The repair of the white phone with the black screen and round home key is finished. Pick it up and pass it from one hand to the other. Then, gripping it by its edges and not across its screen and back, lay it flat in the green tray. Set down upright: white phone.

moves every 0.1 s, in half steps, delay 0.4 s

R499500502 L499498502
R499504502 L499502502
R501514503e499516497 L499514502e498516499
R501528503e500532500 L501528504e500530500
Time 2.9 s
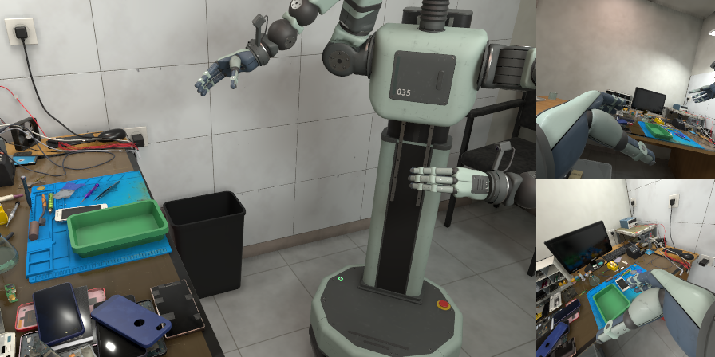C527 R476573506464552423415517551081t513490603i518589604m503590605r489590602e566499539 L581602451419522554558541570081t513510603i518411604m503411605r489410602e675558457

R499540502e499542497 L501540503e500542500
R499548502e492546491 L499548502e496550499
R499548504e494544492 L499548502e496550499
R499546504e496544492 L499544502e496546499
R501542503e499542496 L499540502e498542499
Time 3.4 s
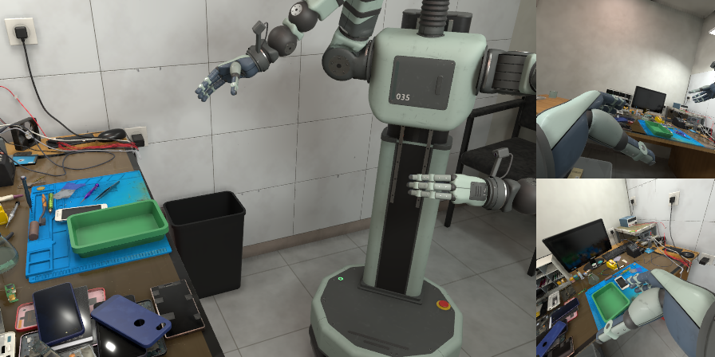C527 R476579506464552423415516551081t513490603i518589604m503590605r489590602e566504539 L582608451419522554558541570081t513510603i518411604m503411605r489410602e675564457

R501538503e499542497 L501538503e500542500
R499536502e501540498 L501536503e500540500
R499536502e500542500 L499536502e500540500
R499540502e499542497 L499540502e498542499
R499538502e501542498 L499538502e498542499
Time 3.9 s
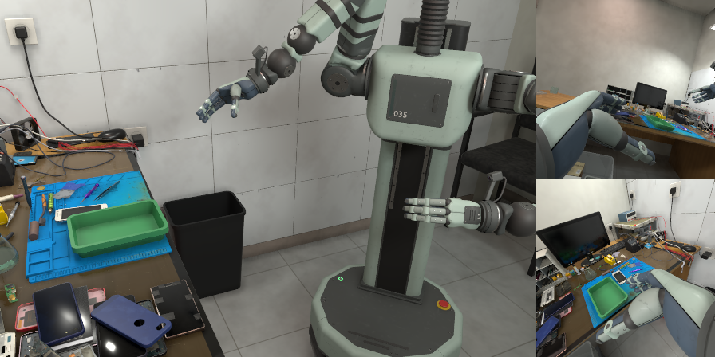C527 R476592506464552423415516551081t513490603i518589604m503590605r489590602e565516538 L581621451419522554558541570081t513510603i518411604m503411605r489410602e675576457

R501538503e501542498 L499538502e498540499
R501532503e503540503 L501532503e500536500
R499524504e506534506 L501522503e504528501
hold
hold
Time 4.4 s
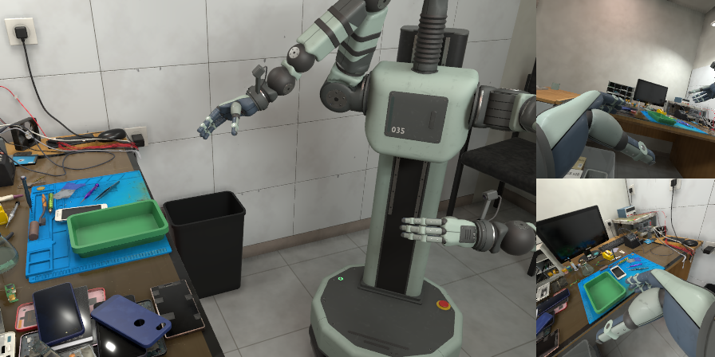C527 R476603506464552423415516551081t513490603i518589604m503590605r489590602e565527538 L581632451419522554558541570081t513510603i518411604m503411605r489410602e675587457

hold
R501502503
hold
hold
Ri499500500m500493500r500498500
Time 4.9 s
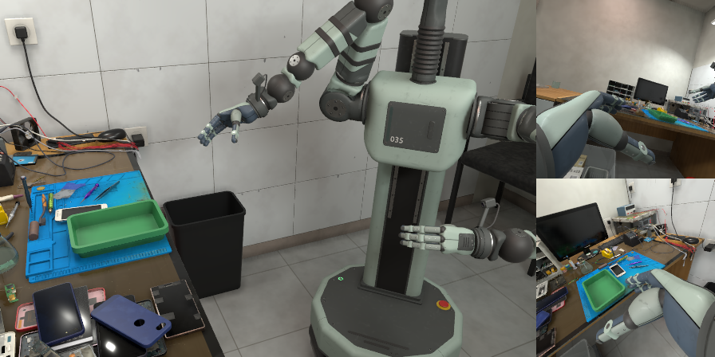C527 R476605506464552423415516550081t513490603i518589604m503590605r489590602e566531539 L582634451419522554558541570081t513510603i518411604m503411605r489410602e675590457

Ri497500500m500474495r500479500
Ri496500500m501456478r501454487
Ri496500500m502458461r502451465
Rm501476465r502469455
Rr501491470
Rm500498493r501499487
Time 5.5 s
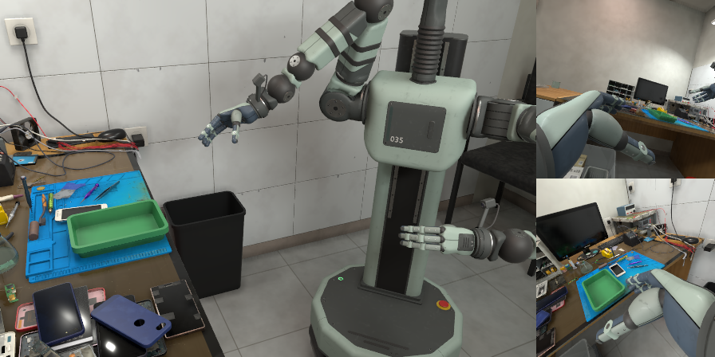C527 R476606506464552423415516551077t513490603i516589604m503571603r489575603e566531539 L581634451419522554558541570081t513510603i518411604m503411605r489410602e675590457

Rr500500496
Rm500500499
Li499500500m500507500r500502500
Li497500500m500525495r500521501
Li496500500m501544478r501546487
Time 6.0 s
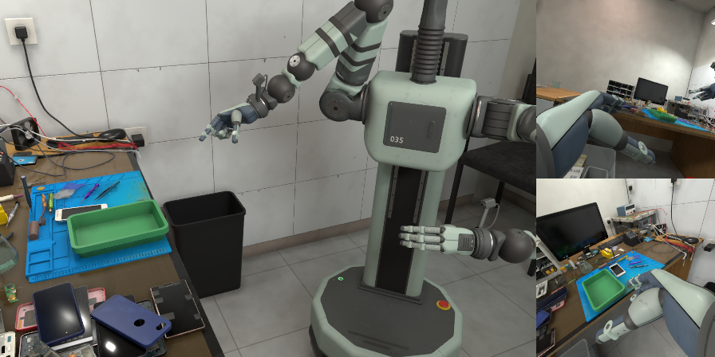C527 R476606506464552423415516551061t513489603i513589604m505537563r492534557e567531539 L581634451419522554558541570081t513510603i518411604m503411605r489410602e675590457

Li496500500m502542461r502549465
Lm501525465r502532455
hold
Lm500502493
Lr500500496
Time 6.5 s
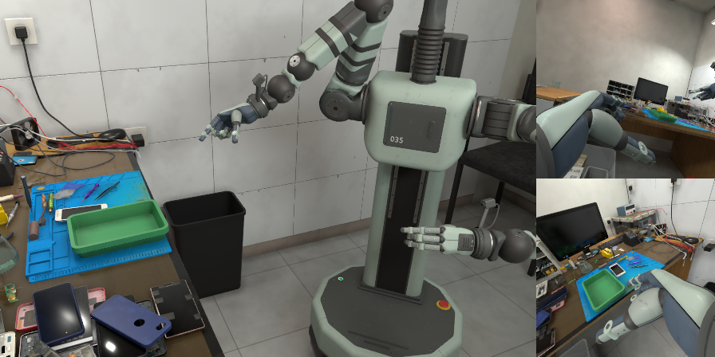C527 R476606506464552423415516551061t513489603i513589604m505537563r491534556e566531539 L581634451419522554558541570064t513510603i514411604m504455583r490456588e675590457

R497500501 Lm500500499
R490502499501502498500
R480506498503504497500
R465512493508508496500
R447518489510514495500
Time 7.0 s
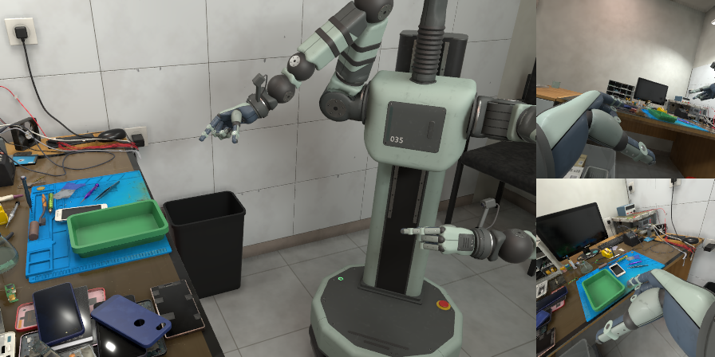C527 R476606506464552423415516551061t513489603i513589604m505537563r491534556e566531539 L582634451419522554558541570061t513511603i513411604m505464563r492467556e675590457

R430526483513518492500 L499500502
R416530479516520490500
R410532479518520489500
R408532480518522489500
R410530479518522491500
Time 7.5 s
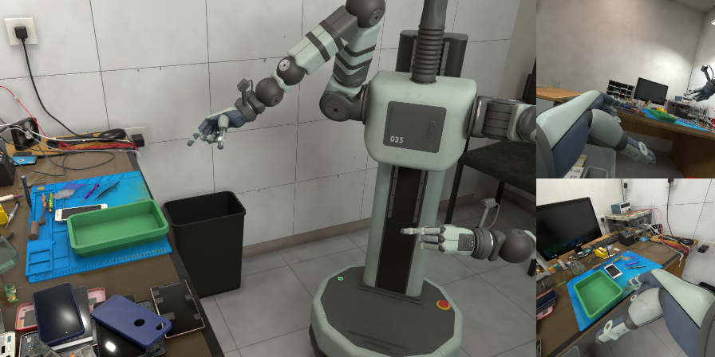C527 R464610503460560431421516560061t513489603i513589604m505537563r491534556e557535531 L582635451419522554558541570061t513511603i513411604m505464563r492467556e675590457

R411530477518522491500
R408530478518522491500
R410528479518522491500
R414526478516520490500
R420524480514518490500
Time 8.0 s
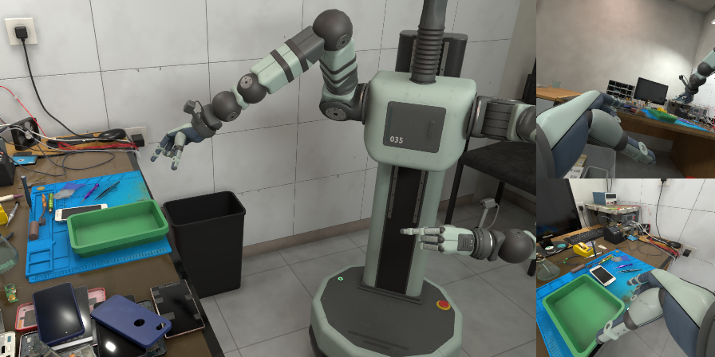C527 R439619496455575452436511576061t513489603i513589604m505537563r491534556e536548518 L581635451419522554558541570061t513511603i513411604m505464563r492467556e675590457

R432520484513516494500
R444516486510514495500
R459510489508508496500
R475504494504504499500
R490498499502502501500
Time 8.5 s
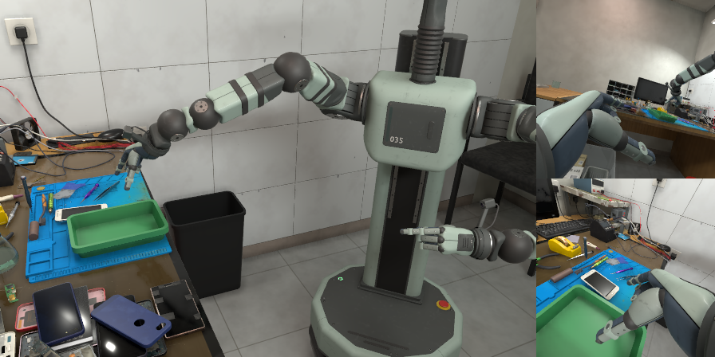C527 R417628491456586473452503588061t513489603i513589604m505537563r491534556e514572513 L581635451419522554558541570061t513511603i513411604m505464563r492467556e675590457

hold
hold
hold
hold
hold
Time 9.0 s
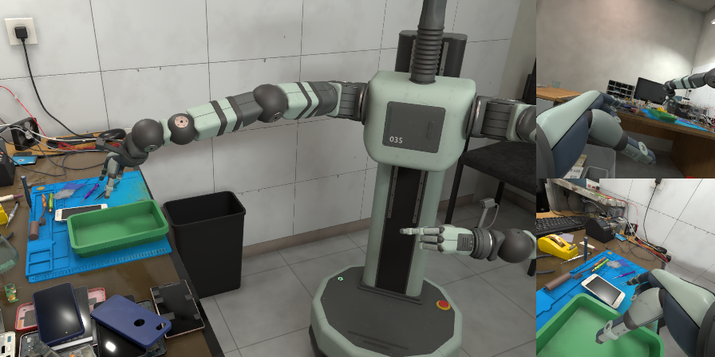C527 R410630489457588479456500590061t513489603i513589604m505537563r491534556e505586516 L581635451419522554558541570061t513511603i513411604m505464563r492467556e675590457

hold
R505496504
hold
R506496502
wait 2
R506508502
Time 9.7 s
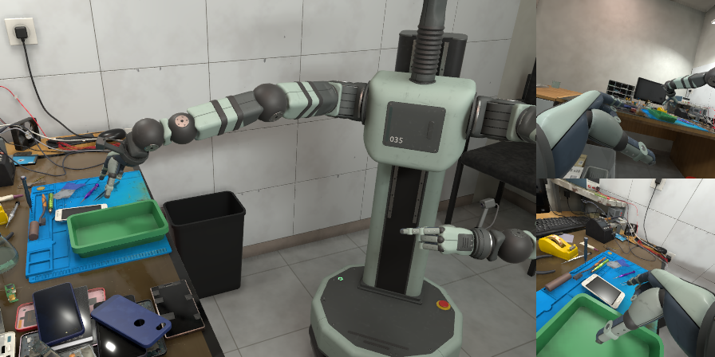C527 R410630489456588479456500590061t513489603i513589604m505537563r491534556e505585516 L581635451419522554558541570061t513511603i513411604m505464563r492467556e675590457

R511518499
R518534497499498502500
R521546494499496504500
R521552494501498504500
R520554496501498503500
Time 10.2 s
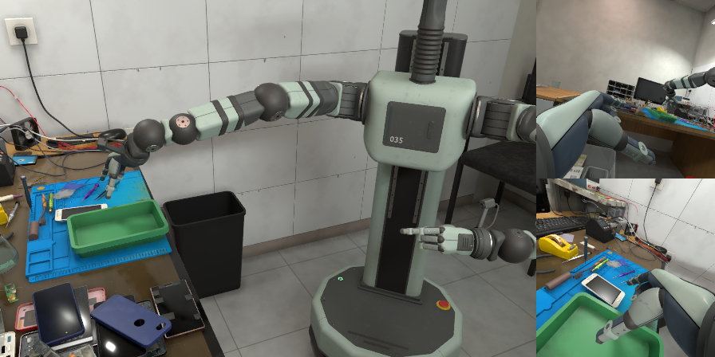C527 R411631489456587479456500590061t513489603i513589604m505537563r491534556e506585515 L581635451419522554558541570061t513511603i513411604m505464563r492467556e675590457

R514546496499498502500
R508536494
R511520485
R516504476
R518496472
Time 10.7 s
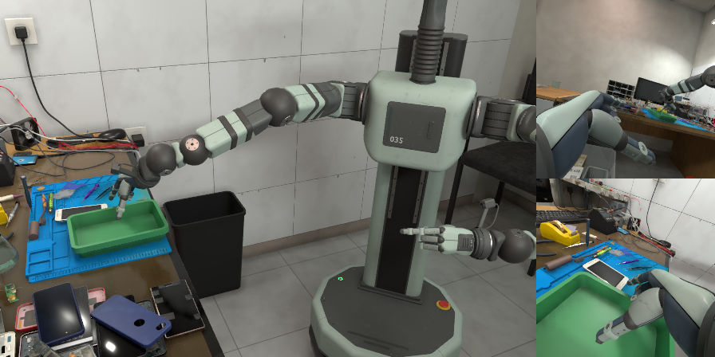C527 R416645487455586478454499589061t513489603i513589604m505537563r491534556e511588510 L581635451419522554558541570061t513511603i513411604m505464563r492467556e675590457

R517496474
R514498477
R512498483
hold
R504498501
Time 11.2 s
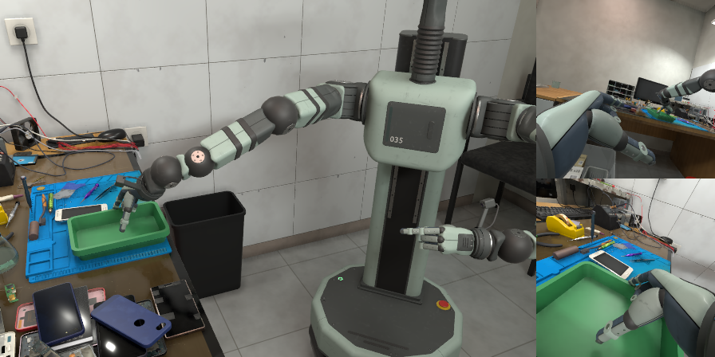C527 R419648480455586477454499589061t513489603i513589604m505537563r491534556e512592509 L581635451419522554558541570061t513511603i513411604m505464563r492467556e675590457

hold
hold
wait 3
R501498504
hold
hold
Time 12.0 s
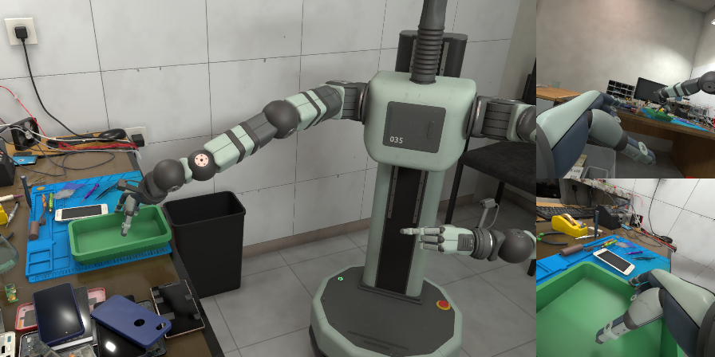C527 R420648477455586477454499589061t513489603i513589604m505537563r491534556e512594509 L581635451419522554558541570061t513511603i513411604m505464563r492467556e675590457

hold
R503490503t500503501i500492501
R500480506t500505501
R496468513i500494500
R490462524499500502500t500504501i500500501
R474470546498496508500t500504500i500499500
R461484567494494511500t500508501i500492500m500500499r500500499
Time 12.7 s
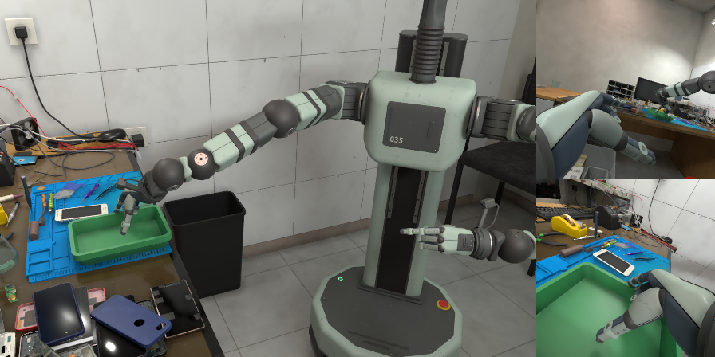C527 R420646478455586477454499589055t513492604i513582605m505537563r491534556e512592509 L581635451419522554558541570061t513511603i513411604m505464563r492467556e675590457

R454496576494494513500t499500500i500499500m501500500
R455500574494494513500t500502500i500499500e484484518
R461500563494494511500t500499498i500504499e484492516
R471496550495496509500t500500499i500502499r500500501
R480496536498498506500m499500500
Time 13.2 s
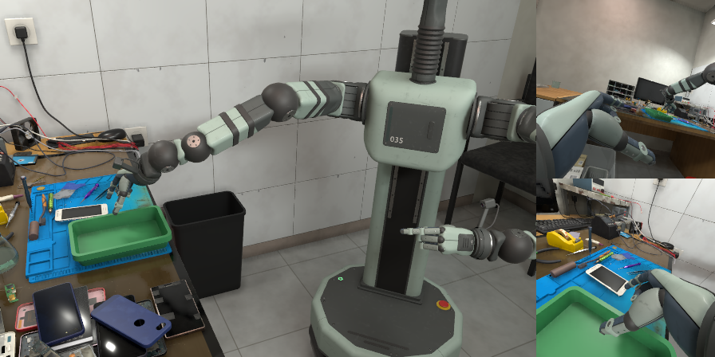C527 R411640491450582473451499587045t513499605i513577605m505537562r491534555e510582512 L581635451419522554558541570061t513511603i513411604m505464563r492467556e675590457

R489498522499498504500
R496500511
R501498504
hold
hold
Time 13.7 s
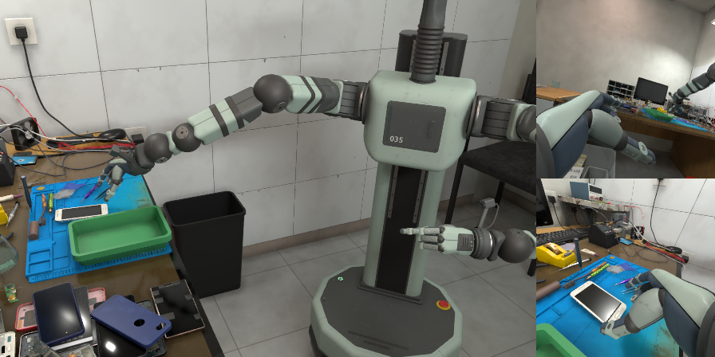C527 R403640502445577468448499585048t512498604i513581604m505537562r491534556e507580516 L581635451419522554558541570061t513511603i513411604m505464563r492467556e675590457

hold
hold
R502498501
R503498499
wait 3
R501508503
R499518502
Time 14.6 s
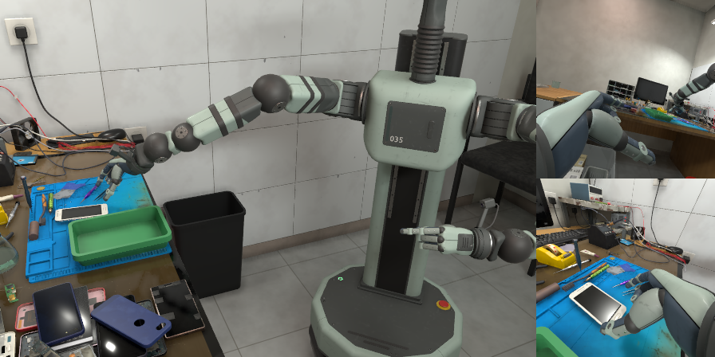C527 R403640502445577468448499585048t512498604i513581604m505537562r491534556e507580516 L581635451419522554558541570061t513511603i513411604m505464563r492467556e675590457

R497534503
R495544503
R496542501
R496532501
R497522501
R498514499
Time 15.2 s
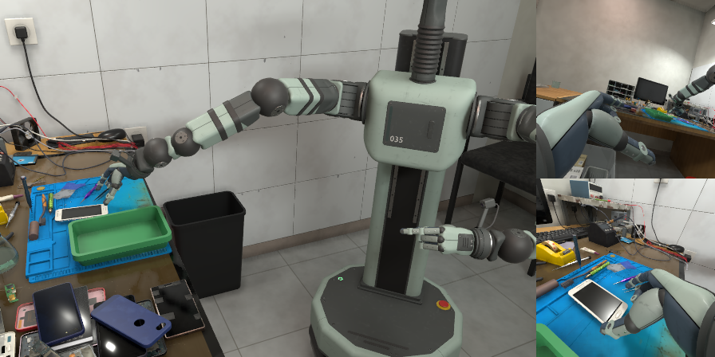C527 R402646502445577468448499585048t512498604i513581604m505537562r491534556e505585516 L581635451419522554558541570061t513511603i513411604m505464563r492467556e675590457

R500508500
hold
hold
R500500500t500502497i500496496
R498502499t500504494i500495494
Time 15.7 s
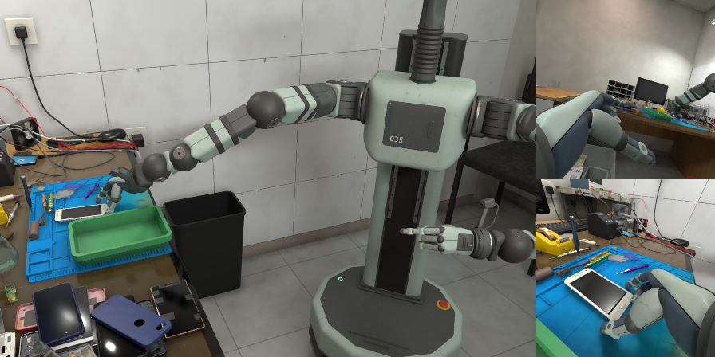C527 R401654502445577468448499585048t512498604i513581604m505537562r491534556e503591517 L581635451419522554558541570061t513511603i513411604m505464563r492467556e675590457

R498504499t500505494i500496494
R498504499t499505494i500496494
R498502499t499505493i500500499
R498502499t500505494i500502502
Rt500503501i500495500r500500499
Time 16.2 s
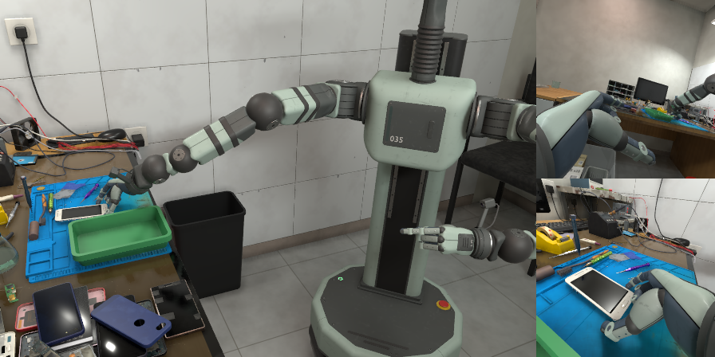C527 R400655502446577468448499585042t513501600i513576600m505537562r491534556e503593517 L581635451419522554558541570061t513511603i513411604m505464563r492467556e675590457

Rt500508503i501485497m500500498r500500498
Rt500515502i502478495m500500497r500500497
Rt500518499
Rt500519497i503481495m500500497r500500498
Ri502483496r500500498
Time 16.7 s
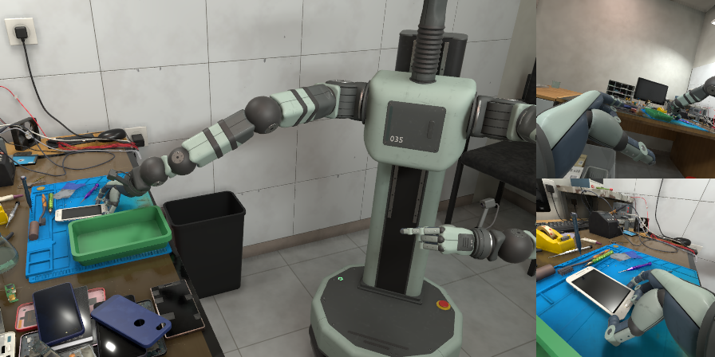C527 R400655501445577468448499585037t513506594i512575598m505537562r491534555e502594518 L581635451419522554558541570061t513511603i513411604m505464563r492467556e675590457

Rm500500497r500500498
R503504499r500500498
R504504499500500500500m501500497r500500498
R512504502500502500500
R522504505500504500500m500500498r500501498
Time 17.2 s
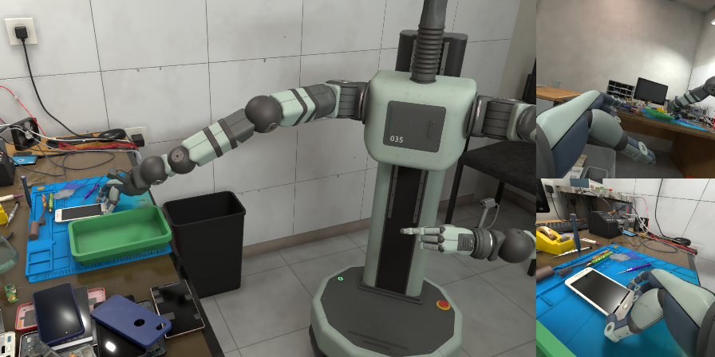C527 R399655501445577467448499585033t515508596i512571596m505537557r491534551e502594518 L581635451419522554558541570061t513511603i513411604m505464563r492467556e675590457

R535504509503508499500
R548502515503510499500t496517497m500501498r500501498
R553502517500512500500
R555502518500512500500
R555502520503512499500e533480477
R551504519503512499500e534484480
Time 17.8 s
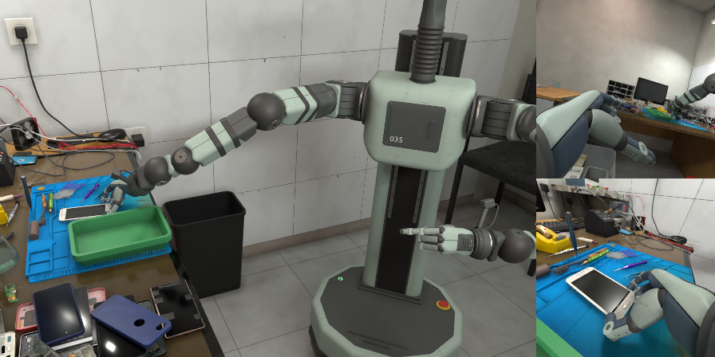C527 R403655502444577469451499587033t517508596i512571596m505537554r491535548e504591515 L581635451419522554558541570061t513511603i513411604m505464563r492467556e675590457

R539504515500508500500
R528504511500506500500
R516504507
Rt494517497i503483496r500501500
hold
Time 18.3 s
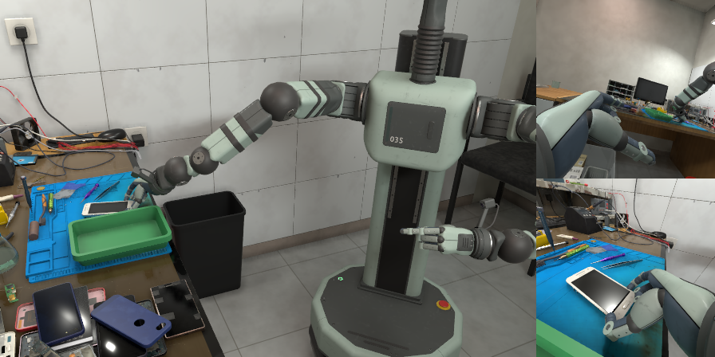C527 R417655508441577476461499592034t517508596i512571596m506538553r491536547e513582510 L581635451419522554558541570061t513511603i513411604m505464563r492467556e675590457

hold
R505502504t497509499i501491499
R505500504t500501500i499500500r500499500
R508498502t500500501i499501501
R508494502503500499500t500499502i500501502
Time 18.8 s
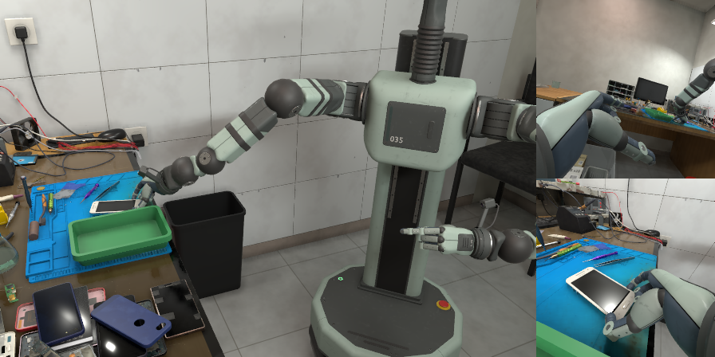C527 R419655509440577477464500593034t517508596i513570596m506538553r491536547e514581509 L581635451419522554558541570061t513511603i513411604m505464563r492467556e675590457

R502494501501504496500t498499502i500501502
R496496499502508494500t499499502i500501503
R486496498503514490500t499495506i500504506
R478494495502520486500t499492507i500505506m500499504r500499504
R478496495503522484500t496494505i500505504m500498506
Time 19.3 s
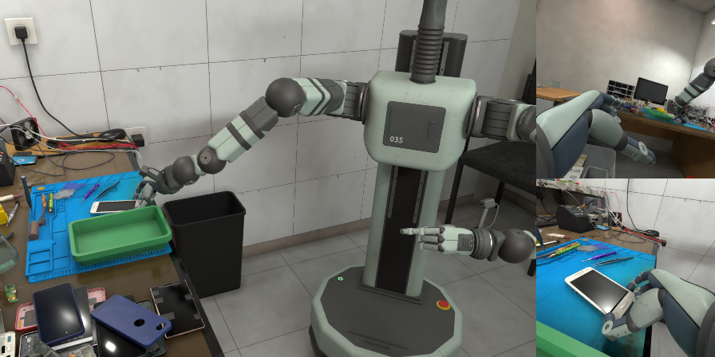C527 R420654509441578478464499593036t518507597i512572598m506538553r491536547e515580509 L581635451419522554558541570061t513511603i513411604m505464563r492467556e675590457

R480496498503518484500t496497501m500499506r500499505
R487502500503512490500i501503500m500500505r500499505
R496506501m500501504
R502508501t499500499i500501499
R502508501500500500500
